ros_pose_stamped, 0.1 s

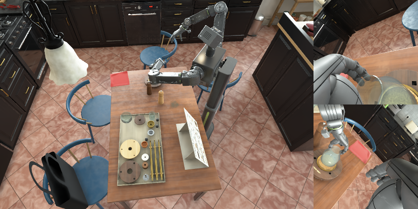R 463 -261 393, 0 0 -100, 71 71 0, 81, tips 13 -10 103, 18 89 104, 3 90 105, -11 90 102, -24 88 86. L 559 11 162, 0 0 -100, -98 20 0, 46, tips 12 -9 105, 20 -68 105, 4 -67 105, -9 -36 47, -18 -35 43. Base. Camera -218 1164 1516, 31 -49 -81, -84 -54 0
right_pose: {position: {x: 0.4625, y: -0.2608, z: 0.3926}, orientation: {x: -0.383, y: -0.924, z: 0.000, w: 0.000}}
right_gripper: {position: 0.0806}
right_thumb: {thumb_x: 0.0126, thumb_y: -0.0104, thumb_z: 0.1033}
right_index: {index_x: 0.0177, index_y: 0.0890, index_z: 0.1043}
right_middle: {middle_x: 0.0033, middle_y: 0.0896, middle_z: 0.1053}
right_ring: {ring_x: -0.0105, ring_y: 0.0899, ring_z: 0.1022}
right_little: {little_x: -0.0237, little_y: 0.0879, little_z: 0.0857}
left_pose: {position: {x: 0.5588, y: 0.0107, z: 0.1624}, orientation: {x: 0.633, y: -0.774, z: 0.000, w: 0.001}}
left_gripper: {position: 0.0464}
left_thumb: {thumb_x: 0.0122, thumb_y: -0.0087, thumb_z: 0.1046}
left_index: {index_x: 0.0196, index_y: -0.0680, index_z: 0.1053}
left_middle: {middle_x: 0.0044, middle_y: -0.0674, middle_z: 0.1050}
left_ring: {ring_x: -0.0086, ring_y: -0.0356, ring_z: 0.0472}
left_little: {little_x: -0.0184, little_y: -0.0348, little_z: 0.0431}
base: {forward: 0.0000, left: 0.0000, turn_left: 0.000}

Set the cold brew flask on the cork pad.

right_pose: {position: {x: 0.4624, y: -0.2608, z: 0.3926}, orientation: {x: -0.383, y: -0.924, z: 0.001, w: 0.000}}
left_pose: {position: {x: 0.5581, y: 0.0130, z: 0.1626}, orientation: {x: 0.633, y: -0.774, z: 0.000, w: 0.001}}
left_gripper: {position: 0.0317}
left_thumb: {thumb_x: 0.0140, thumb_y: -0.0376, thumb_z: 0.0986}
left_index: {index_x: 0.0191, index_y: -0.0525, index_z: 0.1028}
left_middle: {middle_x: 0.0051, middle_y: -0.0541, middle_z: 0.1011}
left_ring: {ring_x: -0.0089, ring_y: -0.0350, ring_z: 0.0468}
left_little: {little_x: -0.0181, little_y: -0.0348, little_z: 0.0432}
base: {forward: 0.0000, left: -0.0002, turn_left: 0.000}
